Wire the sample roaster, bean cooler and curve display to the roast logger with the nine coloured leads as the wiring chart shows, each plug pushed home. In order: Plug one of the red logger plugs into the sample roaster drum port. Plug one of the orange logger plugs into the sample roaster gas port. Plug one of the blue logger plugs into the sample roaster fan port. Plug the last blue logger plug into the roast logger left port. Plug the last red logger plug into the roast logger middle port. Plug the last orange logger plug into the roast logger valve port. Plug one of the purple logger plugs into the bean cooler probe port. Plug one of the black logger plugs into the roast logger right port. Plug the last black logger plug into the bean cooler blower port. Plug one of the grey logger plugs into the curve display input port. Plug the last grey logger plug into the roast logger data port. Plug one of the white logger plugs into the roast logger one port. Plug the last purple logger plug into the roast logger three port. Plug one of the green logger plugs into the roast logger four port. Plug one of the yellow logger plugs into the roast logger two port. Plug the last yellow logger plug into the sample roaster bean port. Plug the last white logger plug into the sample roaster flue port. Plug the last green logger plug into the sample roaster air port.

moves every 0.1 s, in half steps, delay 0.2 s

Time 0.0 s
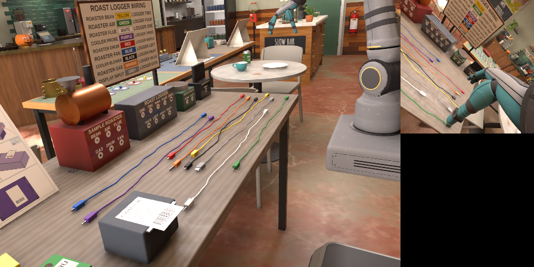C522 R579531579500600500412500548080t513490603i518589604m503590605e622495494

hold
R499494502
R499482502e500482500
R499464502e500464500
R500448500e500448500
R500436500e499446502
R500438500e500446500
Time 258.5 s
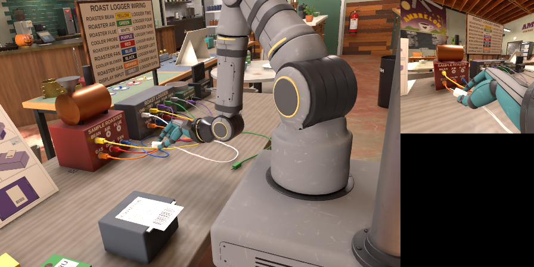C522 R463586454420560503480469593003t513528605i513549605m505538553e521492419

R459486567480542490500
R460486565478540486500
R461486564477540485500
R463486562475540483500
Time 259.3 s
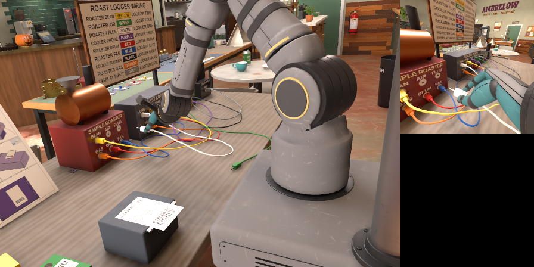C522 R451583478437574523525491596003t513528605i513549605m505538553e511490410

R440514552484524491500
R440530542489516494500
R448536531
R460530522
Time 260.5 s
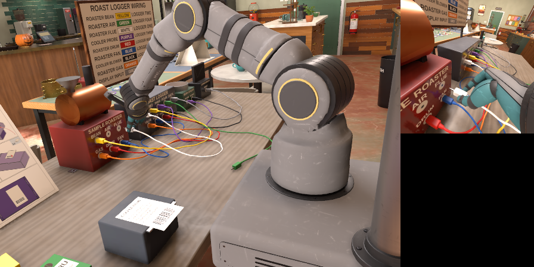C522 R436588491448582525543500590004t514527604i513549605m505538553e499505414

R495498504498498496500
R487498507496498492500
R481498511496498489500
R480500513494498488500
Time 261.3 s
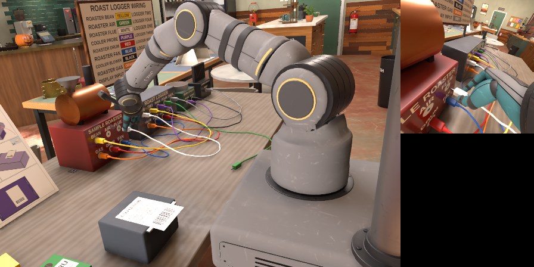C522 R433589493454586521542500591004t514527604i513549605m505538554e499510417

hold
Rt500507498i501493498m500499501
Rt501509498i501492498
R496500502t502510498i502490497m500500499
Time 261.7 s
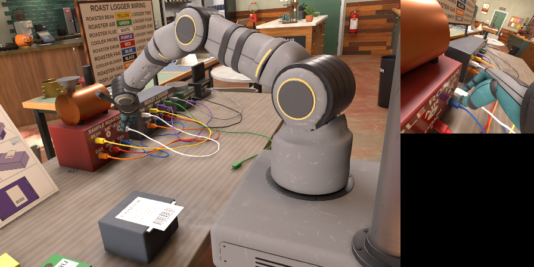C522 R431588494454587520541500591004t513527604i513549605m505538554e499512418

Rt502511497i502489496
Rt502512496i502487495
Rt503513496i502486495
R498500499504500505500t504520492i504479491
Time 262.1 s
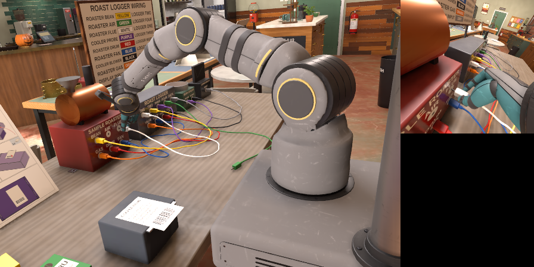C522 R431588495454586521541500591003t512528604i513549605m505538553e499513418

R498500496507500513500t505526488i506474486
R495498496508500516500i506473486
R490498497t505527488
R484500501
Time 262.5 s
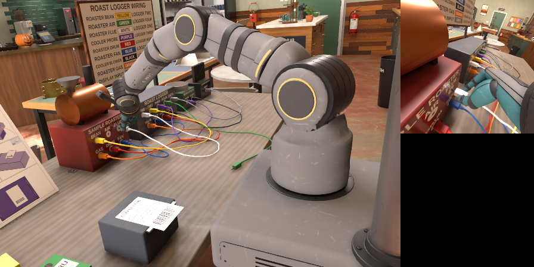C522 R431588494450583523542500591002t513529604i513549605m505538553e498511417

R482500501
R482500501
R482498501
R479498501
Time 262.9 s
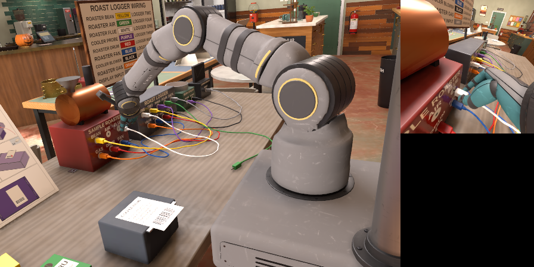C522 R430588494448582524542500591002t513529604i513549605m505538553e498512417

R478500503
R476500502
R476502502
R478498503
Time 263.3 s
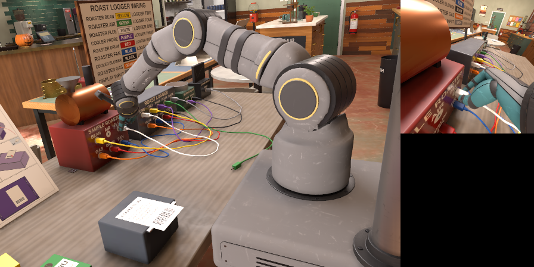C522 R428588495449582524542500591001t512529604i513549606m505538553e497514417

R476500505
R476500502t505526488i506472485
R477500497
R478500496
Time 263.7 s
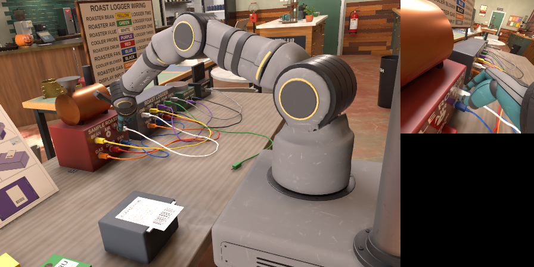C522 R427588495449582524542500591001t509530604i513550606m505538553e497515418

R484502495
R487502497
hold
hold
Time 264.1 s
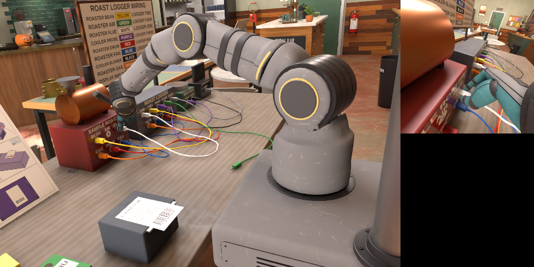C522 R427588495449582524543500591001t508531603i513551606m505538553e497515417

hold
R487502500t504513495i503484494
R490502500t500501500i500499500
R492502501t500499500i500501500
R495502504t501498500i500501500
R500502503t501498500i500501499
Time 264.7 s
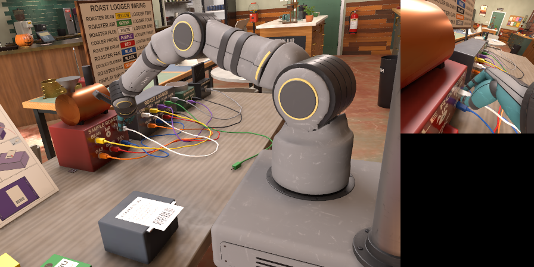C522 R426588495448582524542500591003t507530603i513553606m505538553e497515417

R506498502t501497500i500501499
R511486499t502492501i500506499m500500502
R516472495t503493501m500499506
R530454490t503495501i500504500m500500505
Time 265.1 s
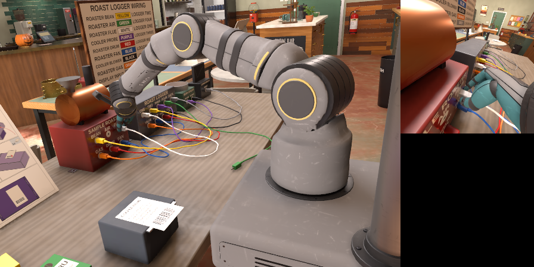C522 R427588496448582524541500591007t508526603i513555605m505538553e497514418

R545446484502498501500t503498500i500501500m500500503
R570454478508490503500t502499500i500499500m500499503
R592472472512484504500m500499503
R605496472514480505500m500499503
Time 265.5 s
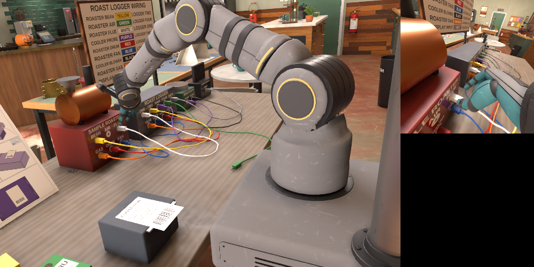C522 R433580493447581524540499592014t512521604i513559605m505537558e502503414

R603510471512480504500m500500502
R601520474511478506500
R605522472512474507500m500501501
R614522469512468507500m500501501
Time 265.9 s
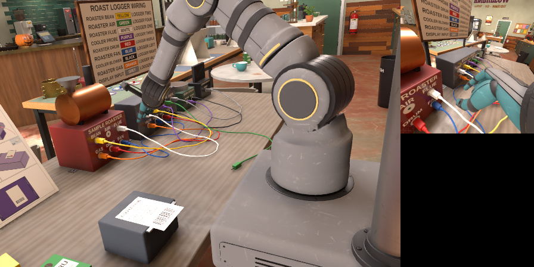C522 R451580489442578525530492595013t512521604i513559605m505536561e509492410

R620522466512462507500
R620522466509456504500
R617522469506454502500
R613520471503452500500
